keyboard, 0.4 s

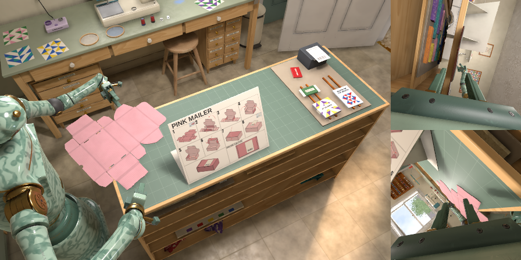R -266 1129 525, -3 50 87, -35 81 -48, 35. L -460 1218 1075, 62 0 -78, 0 -100 0, 45. Base. Camera 1220, -3 81 59, 100 4 0

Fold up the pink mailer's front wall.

L> a13 w16 q8
